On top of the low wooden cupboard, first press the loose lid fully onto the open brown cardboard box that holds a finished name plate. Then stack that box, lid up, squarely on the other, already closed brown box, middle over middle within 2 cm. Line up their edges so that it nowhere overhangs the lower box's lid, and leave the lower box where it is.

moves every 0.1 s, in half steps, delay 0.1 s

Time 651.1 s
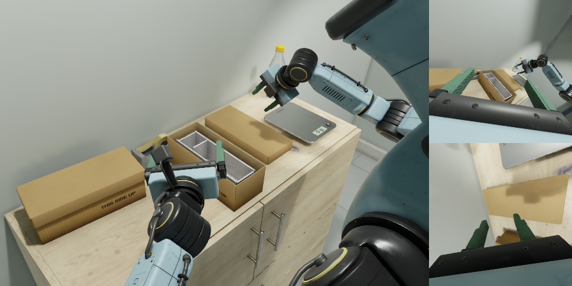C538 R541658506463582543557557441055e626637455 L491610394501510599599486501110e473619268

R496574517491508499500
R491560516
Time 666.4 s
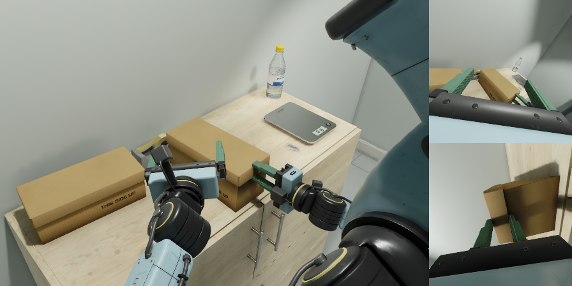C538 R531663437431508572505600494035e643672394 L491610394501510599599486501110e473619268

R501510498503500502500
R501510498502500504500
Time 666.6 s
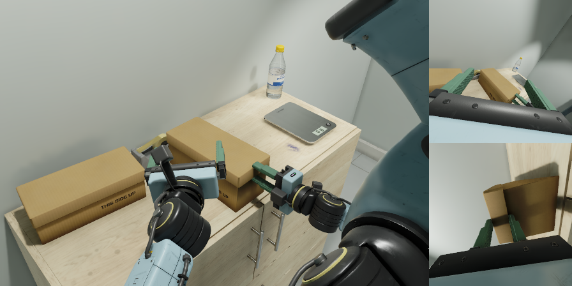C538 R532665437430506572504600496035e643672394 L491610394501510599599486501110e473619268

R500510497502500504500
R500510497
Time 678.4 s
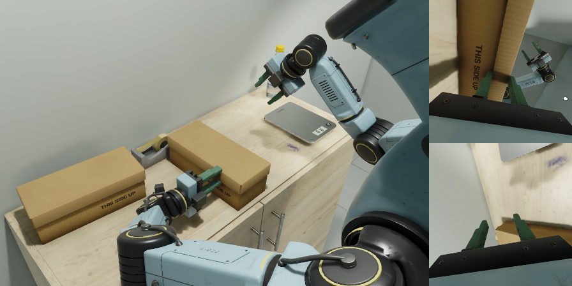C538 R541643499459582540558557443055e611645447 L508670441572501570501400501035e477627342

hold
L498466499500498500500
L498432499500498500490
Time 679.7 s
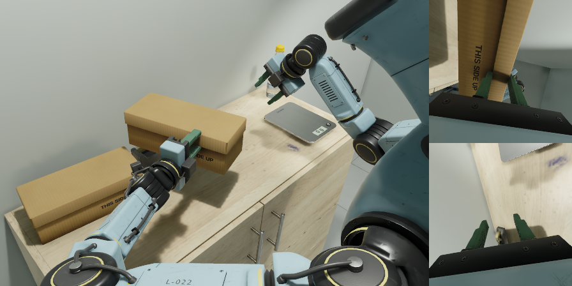C538 R541643499459582540558557443055e611645447 L491634434537502593501400502035e463616309

L449494489503464500500
L450496491504462501500
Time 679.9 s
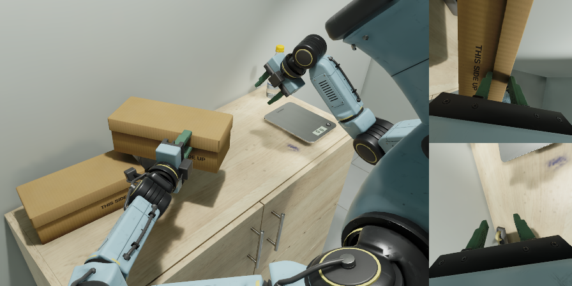C538 R541643499459582540558557443055e611645447 L487634432527502596500400502035e464620307

L449496493504462501500
L441496493503462502500
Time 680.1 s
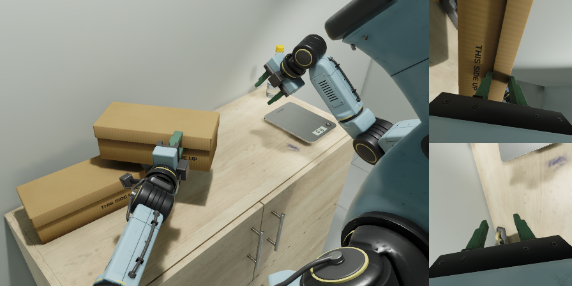C538 R541643499459582540558557443055e611645447 L480634431510502599500400502035e473637302

L440494494503462502500
L439496496504462501500
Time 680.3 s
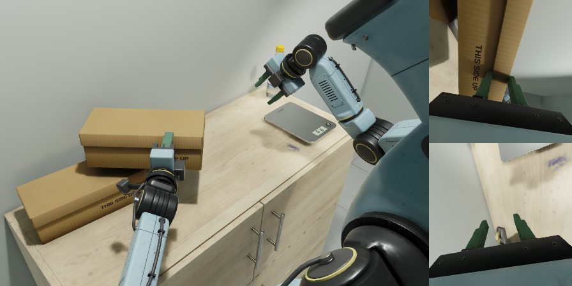C538 R541643499459582540558557443055e611645447 L473634430495503600501400503035e480646302

L437496499504462501500e574572533
L434496502503462502500e572560544
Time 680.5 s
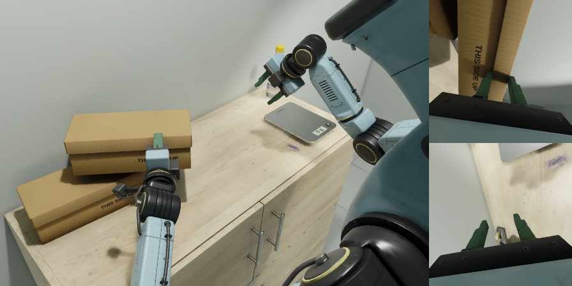C538 R541643499459582540558557443055e611645447 L467634430481502598500400502035e487654305

L434498502502462501500e566548552
L436496501503462502500e563540557
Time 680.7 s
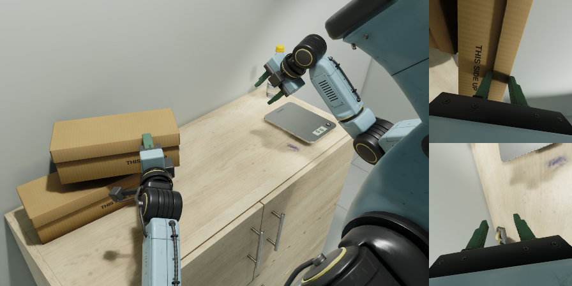C538 R541643499459582540558557443055e611645447 L459635430467502594500400502035e494659310

L438496500503462502500e560530560
L442498503503466502500
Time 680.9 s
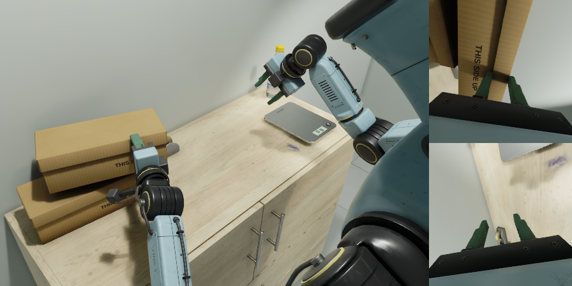C538 R541643499459582540558557443055e611645447 L452635429454502589499400502035e501662316

L453512501503476502500
L467522498503486502500
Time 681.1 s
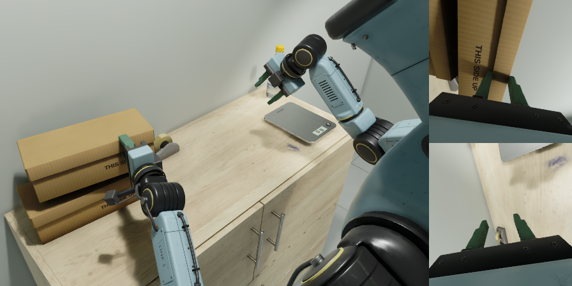C538 R541643499459582540558557443055e611645447 L446636429443502582499400502035e505664320

L484516498
L494500501
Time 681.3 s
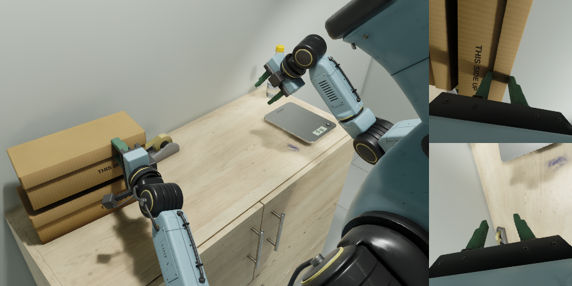C538 R541643499459582540558557443055e611645447 L443639428440502580499400501035e507664321

L500494503500500503500
hold
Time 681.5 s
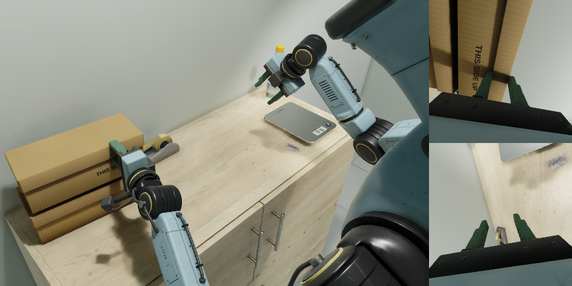C538 R541643499459582540558557443055e611645447 L442639428440502580499400501035e506664321

hold
L502496501502500504500
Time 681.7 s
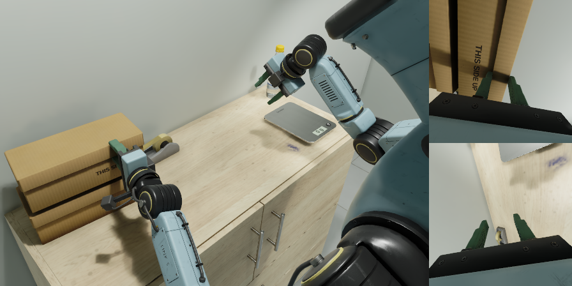C538 R541643499459582540558557443055e611645447 L442639429440502580499400502035e506664321

hold
L500500500
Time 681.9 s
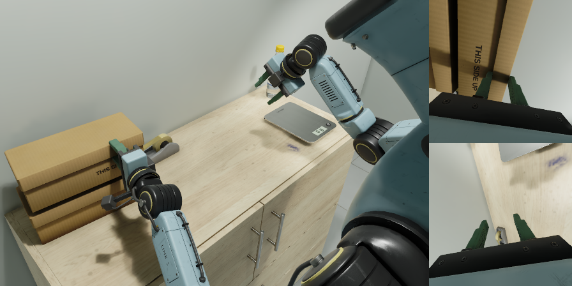C538 R541643499459582540558557443055e611645447 L442639429440501580499400501035e507664322

L498502499502500504500
L497504498504500505500
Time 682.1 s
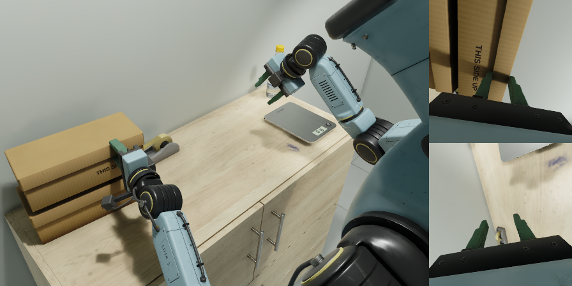C538 R541643499459582540558557443055e611645447 L442639429440501580500400501035e507664322

L497504498
L498502499502500504500
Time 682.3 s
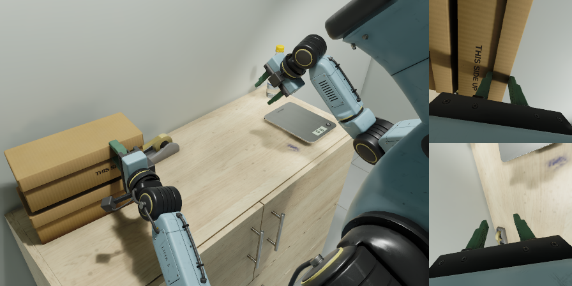C538 R541643499459582540558557443055e611645447 L442640429440499580501400499035e507665321

L496504499504498505500
L496504499504498505500
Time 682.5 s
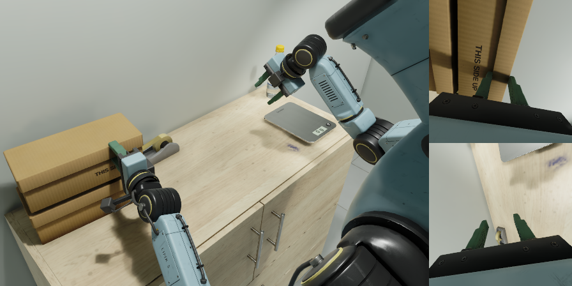C538 R541643499459582540558557443055e611645447 L442640428440498580502400499035e508665322

L498504499502500504500
L498506499502500504500
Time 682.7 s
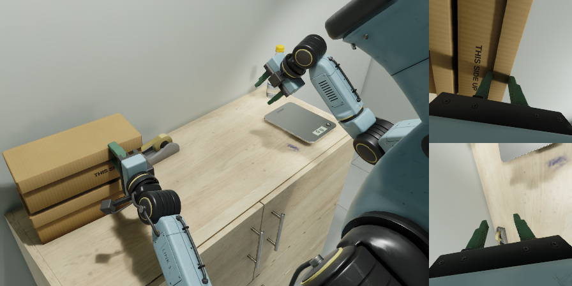C538 R541643499459582540558557443055e611645447 L441641428439497579503400498035e509665322

L498508499
L500508500
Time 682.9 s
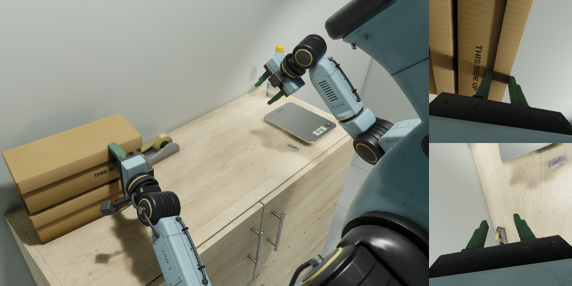C538 R541643499459582540558557443055e611645447 L441642428439496579503400497035e510665322

L502506501
L500508500
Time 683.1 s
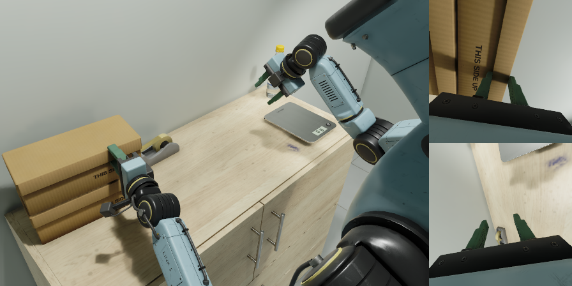C538 R541643499459582540558557443055e611645447 L441643428439496579503400497035e510666322

L501508498
L500498500
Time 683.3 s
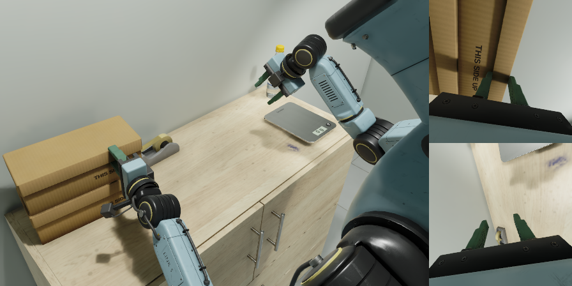C538 R541643499459582540558557443055e611645447 L441643428439495579503400496035e511666322

hold
hold
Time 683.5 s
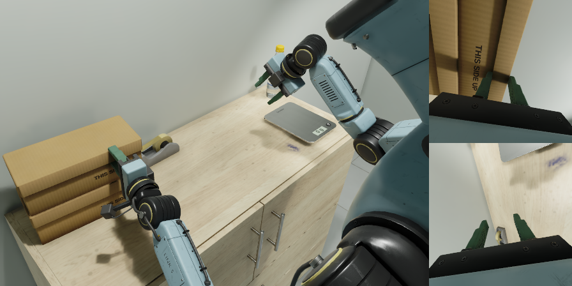C538 R541643499459582540558557443055e611645447 L441643428439496579503400497035e510666322

hold
hold
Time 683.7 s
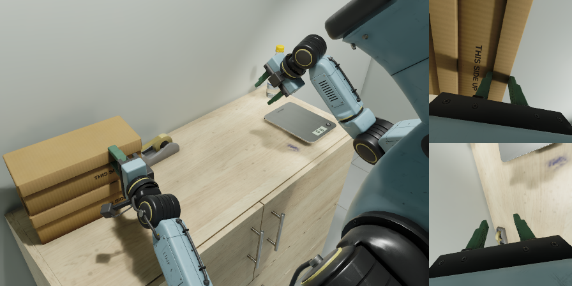C538 R541643499459582540558557443055e611645447 L441643428439496579503400497035e510666322

hold
L501500498500500500520
hold
